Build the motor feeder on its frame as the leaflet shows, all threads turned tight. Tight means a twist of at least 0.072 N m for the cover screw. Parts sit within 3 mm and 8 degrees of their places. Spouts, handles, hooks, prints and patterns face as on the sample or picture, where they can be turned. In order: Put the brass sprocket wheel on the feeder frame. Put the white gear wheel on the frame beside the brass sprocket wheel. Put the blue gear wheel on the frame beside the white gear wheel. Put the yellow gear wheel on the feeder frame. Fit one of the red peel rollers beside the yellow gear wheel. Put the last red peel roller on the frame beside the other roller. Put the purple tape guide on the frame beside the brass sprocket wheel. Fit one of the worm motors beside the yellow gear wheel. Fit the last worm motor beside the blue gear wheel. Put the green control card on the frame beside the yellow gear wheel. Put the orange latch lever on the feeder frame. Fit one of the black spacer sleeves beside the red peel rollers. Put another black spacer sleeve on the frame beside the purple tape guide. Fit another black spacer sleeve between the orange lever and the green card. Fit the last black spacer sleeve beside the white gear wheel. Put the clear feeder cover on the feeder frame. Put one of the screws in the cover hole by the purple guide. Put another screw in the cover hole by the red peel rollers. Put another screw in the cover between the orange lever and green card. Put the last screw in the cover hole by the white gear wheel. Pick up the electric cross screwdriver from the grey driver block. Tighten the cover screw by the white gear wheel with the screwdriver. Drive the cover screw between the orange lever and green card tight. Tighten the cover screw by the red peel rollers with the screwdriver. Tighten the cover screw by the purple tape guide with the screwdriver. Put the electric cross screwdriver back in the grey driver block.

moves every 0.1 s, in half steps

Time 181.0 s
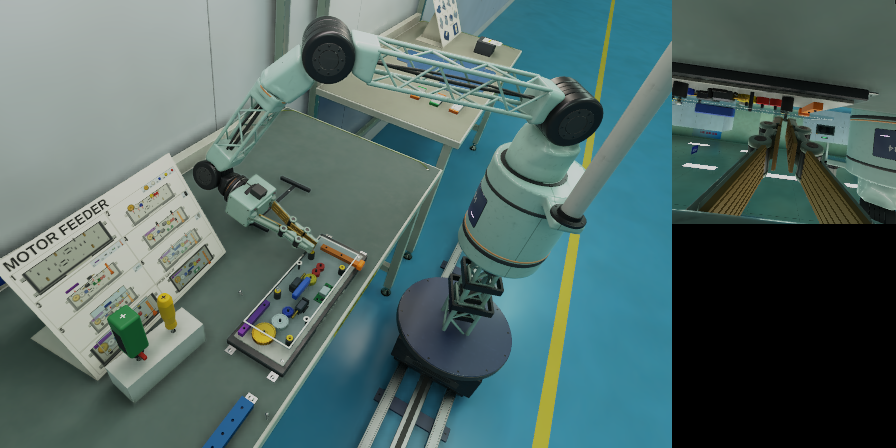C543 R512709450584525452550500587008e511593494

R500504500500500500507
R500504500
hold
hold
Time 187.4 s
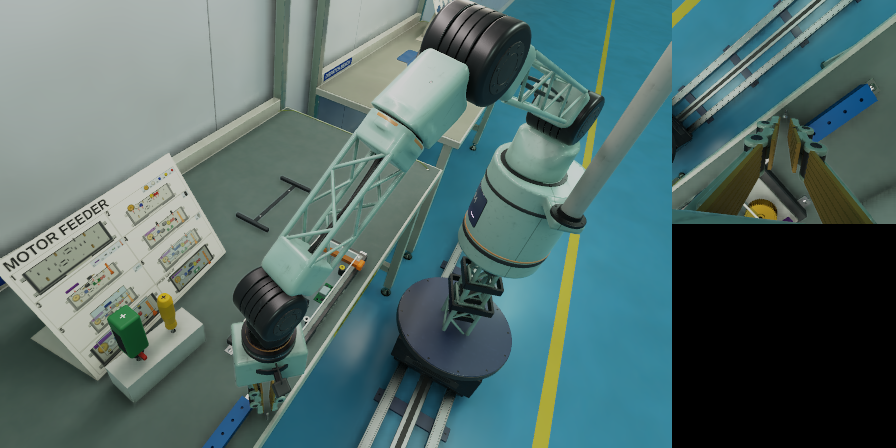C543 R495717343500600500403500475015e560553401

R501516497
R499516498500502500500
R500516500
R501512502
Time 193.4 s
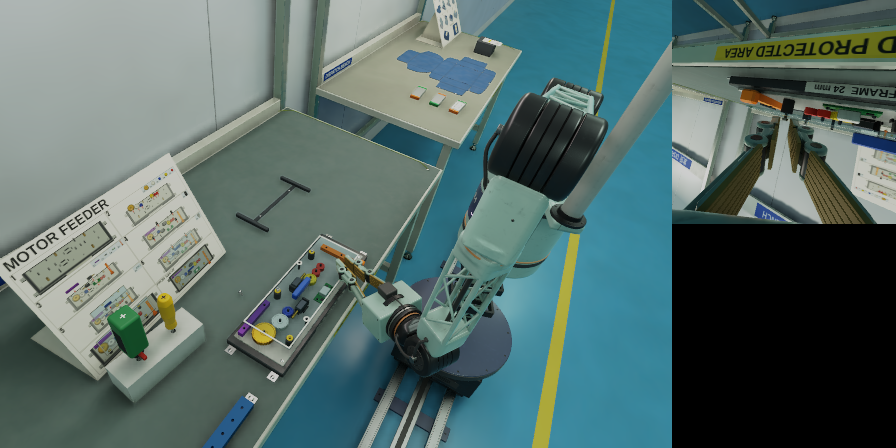C543 R538710432453526585414509450015e585570372

hold
hold
R493482500
R483466496499500498507
R466462495489498490500
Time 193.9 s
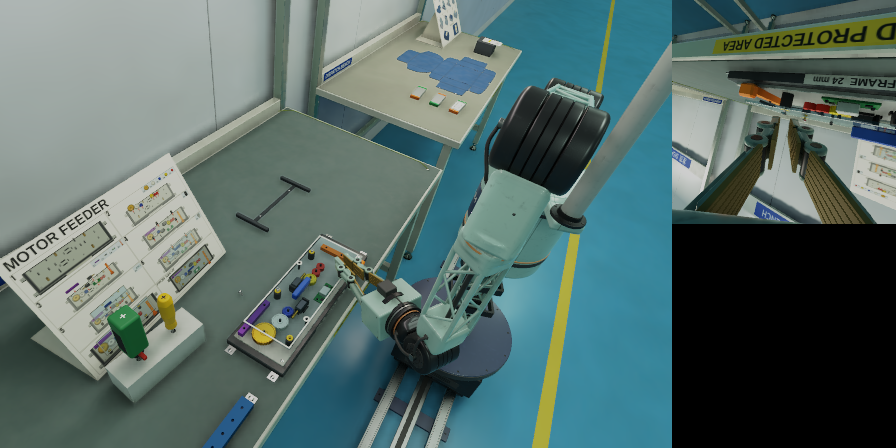C543 R536706432453526585414510450016e585567373

R450474491478496480500
R429482488471496473500
R415492485469496472500
R408502484467494473500
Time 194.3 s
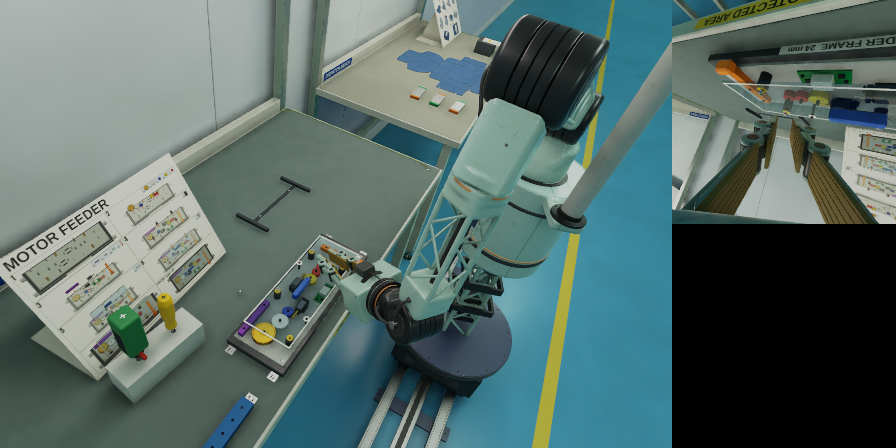C543 R523702429457547577417514446022e578548387

R412506487467494473500
R413506486466494476500
R414506483465496477500
R415506485463496478500
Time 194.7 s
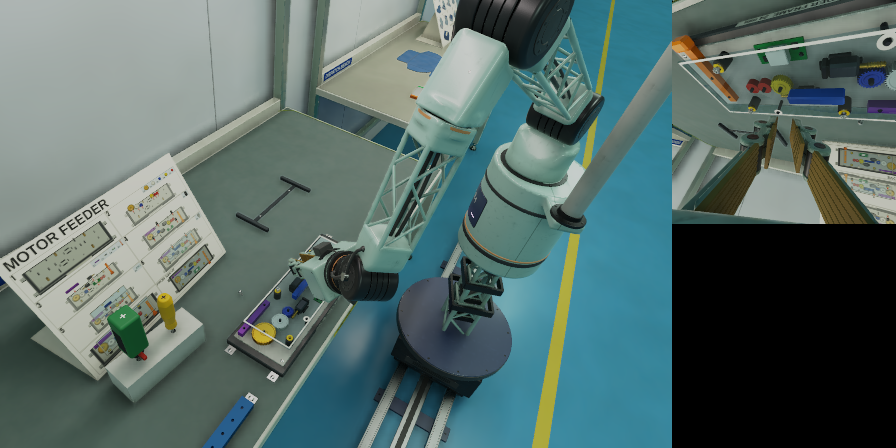C543 R506704427466569564421516441022e568537404

R412506484462496477500
R415506485460496478500
R414506483461496479500
R413508486461498482500
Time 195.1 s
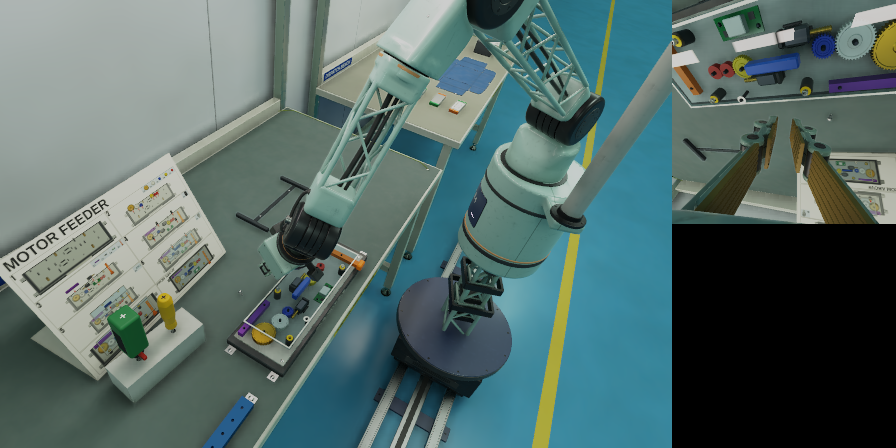C543 R488704423478587545424514436022e558531422

R412516484461500482500
R422524488461500482500
R436532488461500482500
R454540491459500483500
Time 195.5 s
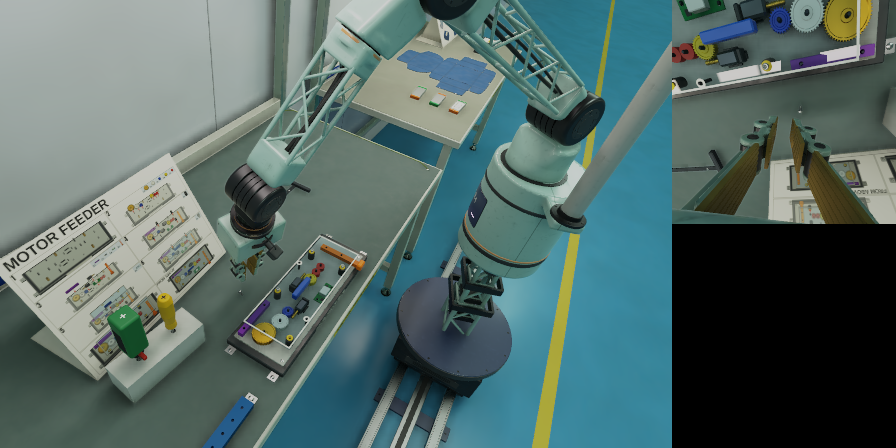C543 R472708421491597522425508434022e547535436

R470544493460502485500
R483538496469502488500
R493526497479502492500
R502516496
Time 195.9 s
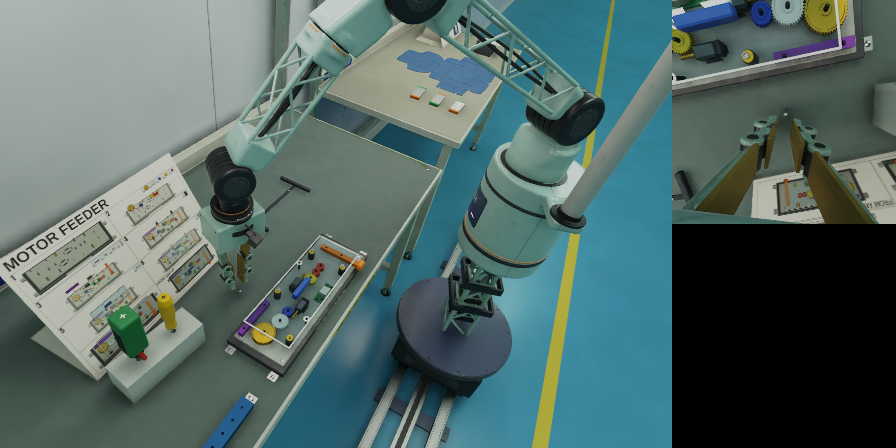C543 R467715420500600504425502434022e538541447

hold
hold
R500500500498500501500
hold
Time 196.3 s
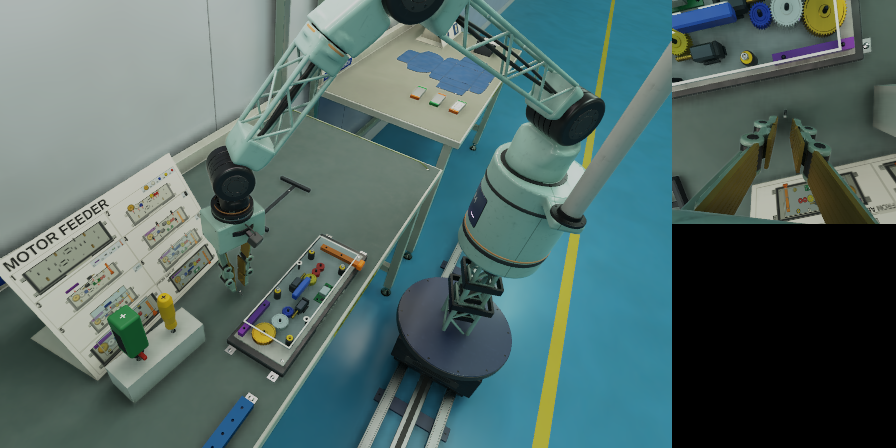C543 R468716420500600500425501434022e538541447

hold
R500504500500494500494
R500512500500488500500
R499520498500488500500
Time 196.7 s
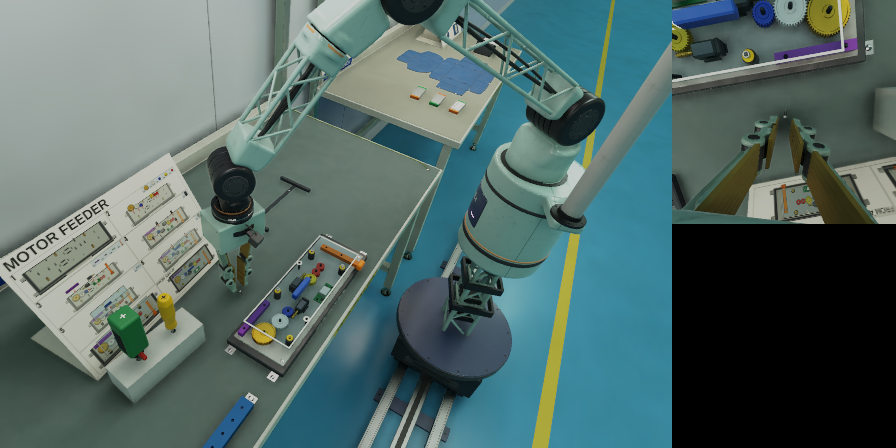C543 R468717420500600500427500431016e538542447

R499526498
R500520500500498500500
R500510500
R500502500
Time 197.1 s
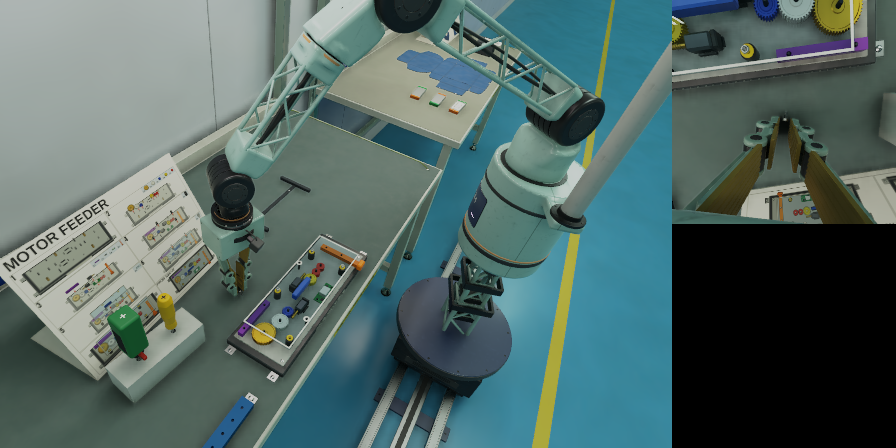C543 R467721419501600500430501429016e536545447

R500500500498500501491
hold
hold
hold
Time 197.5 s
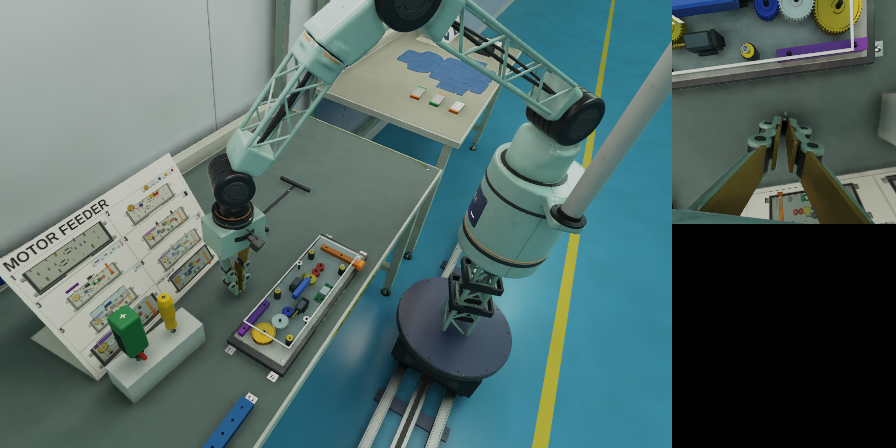C543 R467721419500600500430500429008e536545447

hold
R500500500500500500497
hold
hold
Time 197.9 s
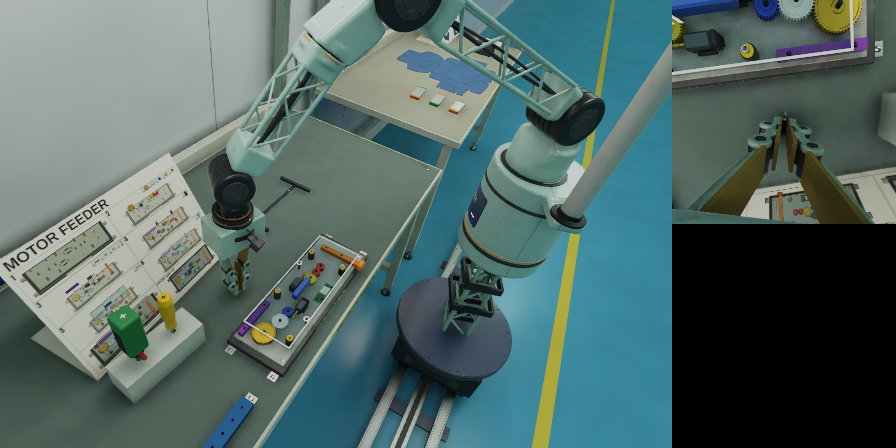C543 R467721419500600500430500429007e536545447

R502482499
R504460495
R514438484504500502500
R524432474509504506500
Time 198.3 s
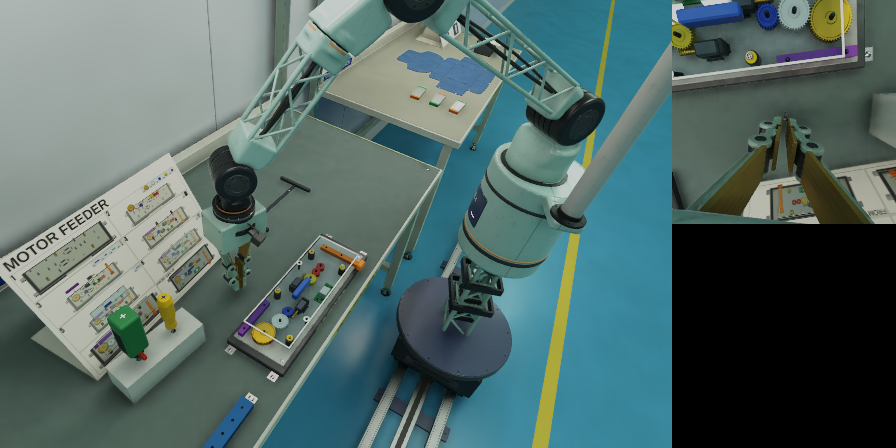C543 R468714418499600500429499429007e539539447

R529444468517508513500
R529462468524510520500
R527480464528510523500
R532484461528510523500
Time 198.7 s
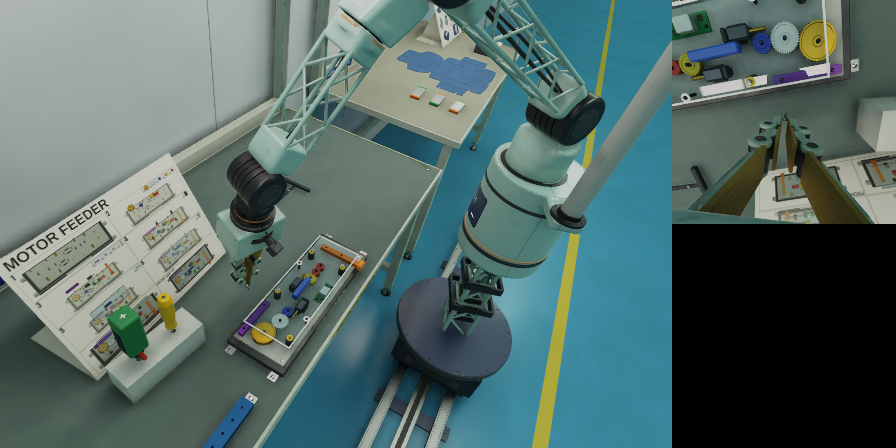C543 R474706413490599511426500433007e550531436

R536486456529512524500
R540492451532512525500
R543494448534512524500
R544494449535512523500
